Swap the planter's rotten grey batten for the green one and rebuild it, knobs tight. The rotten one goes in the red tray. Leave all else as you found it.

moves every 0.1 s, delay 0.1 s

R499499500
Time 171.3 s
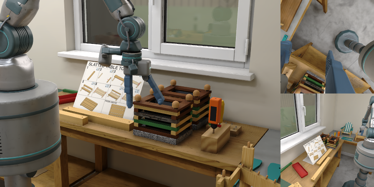C515 R490591539500600500403500523090e432453557

B500498500
B500491500
B500481500
B501471500
B501463500
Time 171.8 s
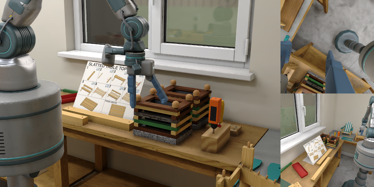C515 R496591538500600500403500523090e439454556

B501455500
B500447500
B501441500
B501436501
B501433501
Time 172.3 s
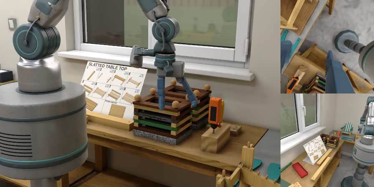C515 R526591532500600500403500523090e465454550

B501430500
B501429500
B501430500
B501432500
B501435500
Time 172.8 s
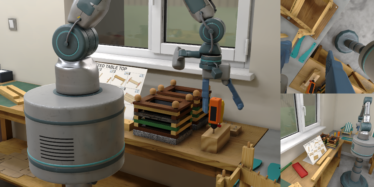C515 R561591524500600500403500523090e500453543

B501440500
B501446500
B501453500
B501460501
B500469501
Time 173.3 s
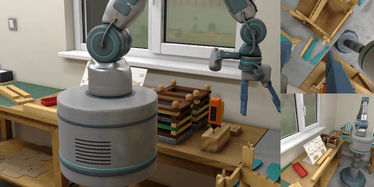C515 R584591519500600500403500522090e525453537

B500478500
B500488500
hold
hold
hold
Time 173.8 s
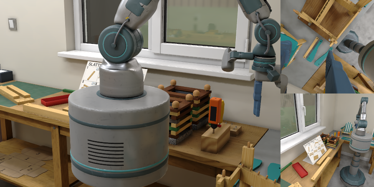C515 R589591518500600500403500522090e531453536

hold
hold
hold
R498498500
Re498503501
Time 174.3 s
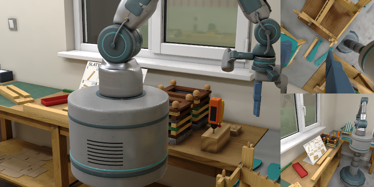C515 R589591518500600500403500522090e531453536

Re496505501
Re494507502
R499498500e493508502
Re492509502
Re491510503
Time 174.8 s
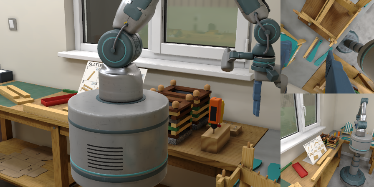C515 R589591518500600500403500522090e528456537

Re491511503
Re490513503
R499498500e489514503
Re489515504
Re489515503
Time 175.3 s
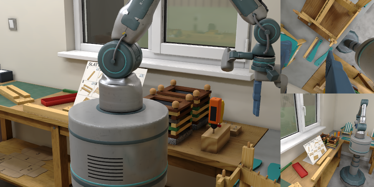C515 R589591518500600500403500522090e522463539

Re490516503
Re490516503
Re490517503
Re490517503
R500499500e491518503
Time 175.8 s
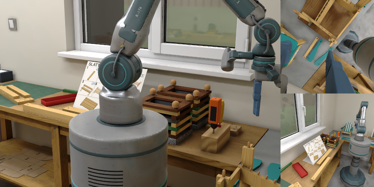C515 R589591518500600500403500522090e516470541

Re491518503
Re491518503
Re491518503
Re491519503
Re491520503
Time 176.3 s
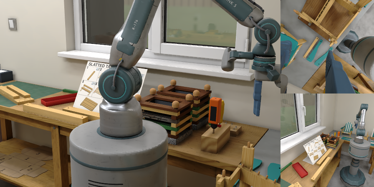C515 R589591518500600500403500522090e510479543

Re492520502
Re493518502
R499500500e495515501
Re497512501
Re498509501
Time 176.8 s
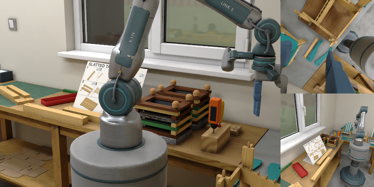C515 R589591518500600500403500522090e507488544

hold
Re500505500
hold
hold
hold
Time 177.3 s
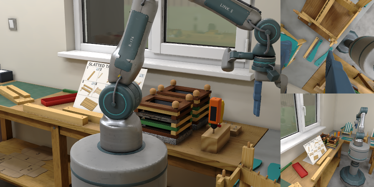C515 R589591518500600500403500522090e506490544

hold
R494498512500510500496
R488495525500521500490
R482496540500532500500
R479499548500540500485
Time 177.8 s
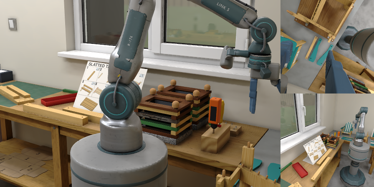C515 R586590527500600500411500546080e501488547

R478502553500544500500
R478502553500544500494
R477502553501544500500
R477502553501545500493
R477502553501545500500
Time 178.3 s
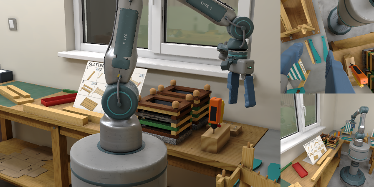C515 R574592557500600499478501597060e490486553

R478502553501544500494
R478501553501544499500
R477501553501544499495
R476502553501545499500
R475503552501545500500
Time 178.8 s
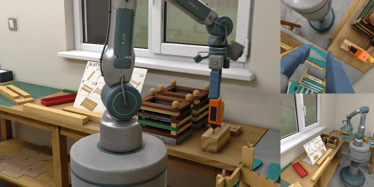C515 R565593582500600499546501589049e485486554

R474503551501545500500
R472503551501544500500
R470504550501544500500
R469505549501544500500
R469505549501545500500
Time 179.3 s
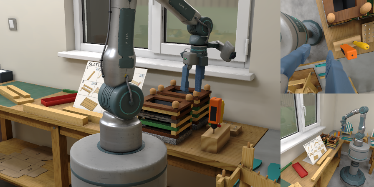C515 R551595607500600499595500530049e485486557

R470506547501543500500
R477511536501533500500
R485515523501521500500
R493511511501510501500
hold
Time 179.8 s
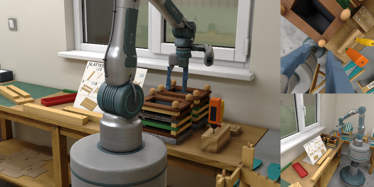C515 R541601624500600499598500480049e488487563

hold
R499499499
hold
hold
R499498499
hold
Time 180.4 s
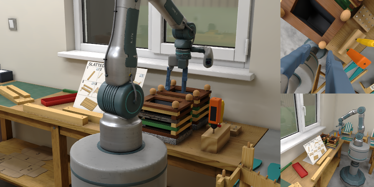C515 R541601624500600500598500480049e489487563

hold
R499499499
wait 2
R499508500500500499497
R498518502
R497526503
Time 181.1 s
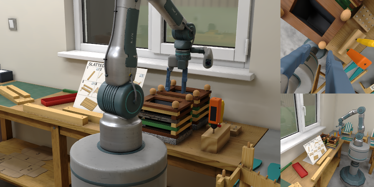C515 R541606625500600500598500480046e490487565

R498527503
R498526503
R497524503
R496519502
R495513501
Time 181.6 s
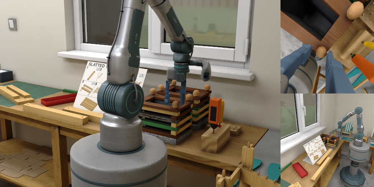C515 R540618626500600500598500480046e496489572

R496505500
hold
hold
R498499499500500500472
hold
hold
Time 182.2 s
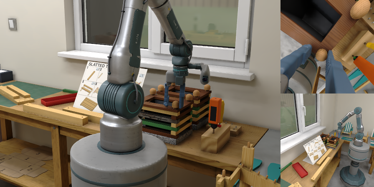C515 R540619627501600500598499480040e496489573

hold
R498499499500498500500
R498499501500487501500
R498499503500472501500
R498498505500455501500
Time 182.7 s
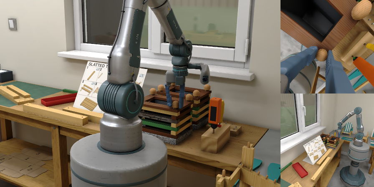C515 R540619627500600500600500498029e496489574

R497498506500444500500
R495498506501439500500
R494498505501439501500
R493498504501439501500
R492498502500439501500
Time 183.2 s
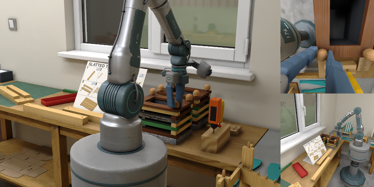C515 R538619630501600500562500579029e496490575

R492498501500438501500
R491497499500438501500
R492497497500439501500
R492497496500439501500
R493497495500439501500
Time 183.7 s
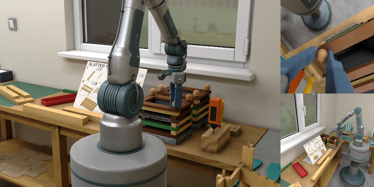C515 R534619631501600501459500591029e494489574

R494497494500438501500
R496497493500438501500
R497497492500439501500
R499497492500439501500
R501497492500438501500
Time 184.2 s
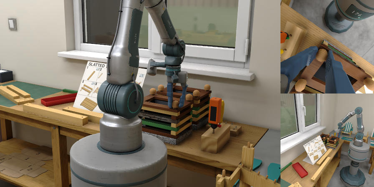C515 R532619627500600501400500507029e493488571

R502497493500438500500
R503497494499439500500
R505496495499439500500
R506496496500438500500
R506496498500438500500
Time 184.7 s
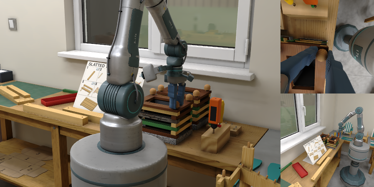C515 R534619624499600500448499415029e493488570

R506496499500438500500
R506496501501439499500
R505496502501443500500
R503496502501462500500
hold
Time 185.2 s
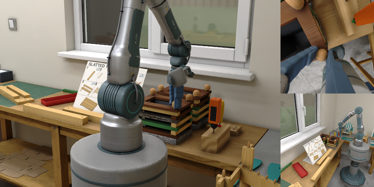C515 R538619624500600499547499412029e495489571

hold
hold
R498496500501500500514
hold
hold
hold
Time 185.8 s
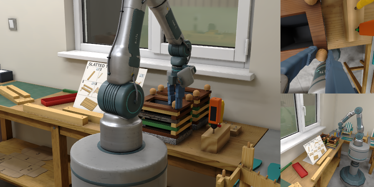C515 R538619624500600499552499415044e494489571

R497499499500514500500
R494501495500538500500
R491501494500557500500
R489500496500564500500
R489499500500564500500
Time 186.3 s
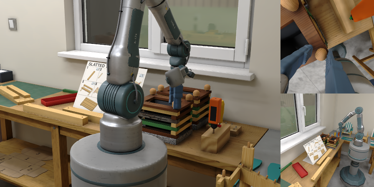C515 R536619623500600500499500400044e493488570

R489499503500563500500
R490499505500563500500
R492499507500563500500
R494499508500563500500
R496499509500563500500
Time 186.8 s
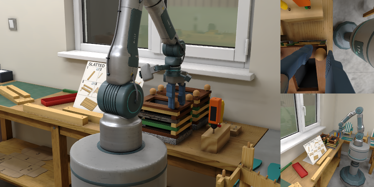C515 R531619625500600499410500457044e492488571

R499499510501564500500
R501499510501564500500
R503499509500563500500
R505499508500563500500
R507499507500563499500
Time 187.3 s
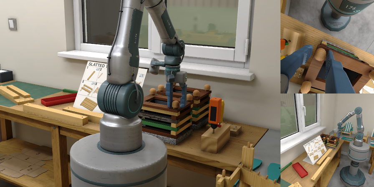C515 R532619630499600500422500562044e494489574

R509498504500563499500
R509499502500563499500
R510499500500563499500
R510499498500563499500
R509499495500563499500
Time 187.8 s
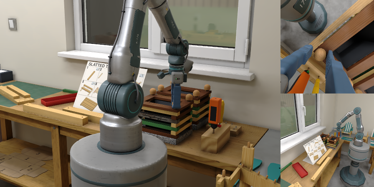C515 R537619632499600500522500598044e497490576

R507499493500563499500
R506499491499563499500
R504498490499564499500
R501498489499563499500
R498499491500555499500
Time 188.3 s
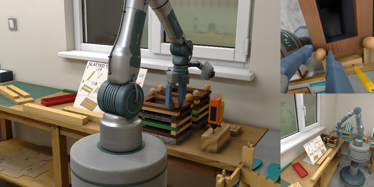C515 R540619628500600500597500523044e497490574

R496499493500540500500
R496499496499524500476
R497499498499510500500
hold
hold
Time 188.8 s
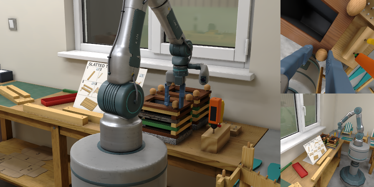C515 R540619626501600500596499472030e496489573

hold
hold
R498498501500487501500
R499498504500464501500
R498498506500446501500
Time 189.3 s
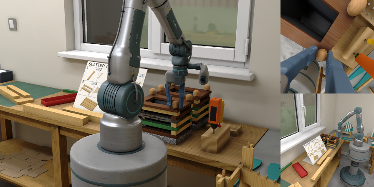C515 R540619627501600499600499492029e496489573

R497497507501439501500
R495497506501439501500
R494497505501440501500
R493497504500440501500
R492497503500440501500
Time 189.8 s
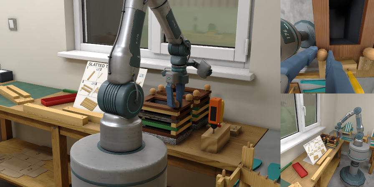C515 R538619630501600500564499577029e496490575

R492497501500440501500
R491497500500440501500
R492497498500440501500
R492497496500440501500
R493497495500440501500
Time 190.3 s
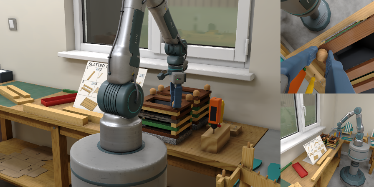C515 R534619631501600501464500593029e494489574

R494497494499439501500
R495497493499439501500
R497496492500440501500
R499496492500440500500
R500496492500440500500
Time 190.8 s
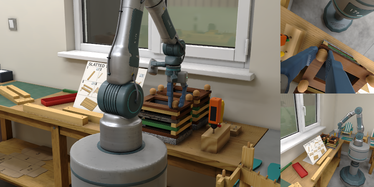C515 R532619627500600500400500502029e493488571

R502496493500440500500
R503496493500440500500
R504496494500439500500
R505496495500439500500
R506496497500439500500
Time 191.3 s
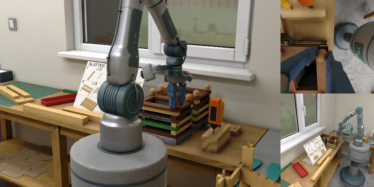C515 R534619624499600500450500414029e493488570

R506496498500440500500
R506496500500440499500
R506496502500440499500
R504496502500452500500
R501496501500475500500
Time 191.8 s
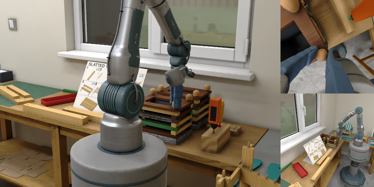C515 R537619624500600499540499409029e494489571

hold
R499496500501499500500
hold
hold
hold
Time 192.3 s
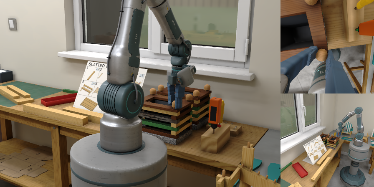C515 R538619624500600499552499415029e495489571

R498496500500501500514
hold
hold
R498497500501500500500
R497499499501513500500
R494500495500537500500
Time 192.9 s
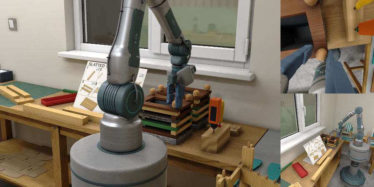C515 R538618624500600500547500412044e494489571

R490501494500556500500
R488501496500563500500
R489499500500564500500
R490499502500564500500
R490499505500563500500
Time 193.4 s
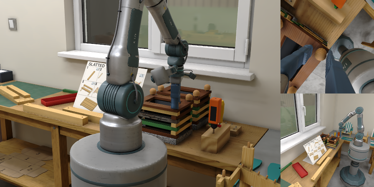C515 R534619623500600500456500410044e492488569

R492499507500563500500
R494499508500563500500
R496499509500564500500
R498499509501564500500
R501499510501563500500
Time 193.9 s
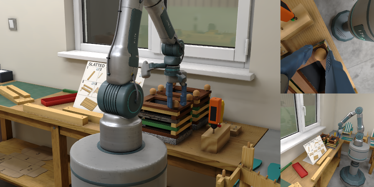C515 R531619628500600499401500512044e492489572

R503499509501563500500
R505499508500563500500
R507499506500563499500
R509499505500563499500
R509499502500563499500
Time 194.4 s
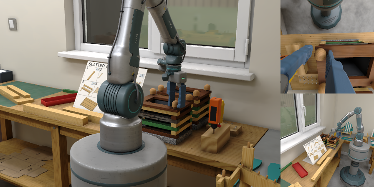C515 R534619632500600500456500590044e495490575

R510499500500563499500
R510498498500563499500
R509498495500563499500
R508499493500563499500
R506499491500563499500
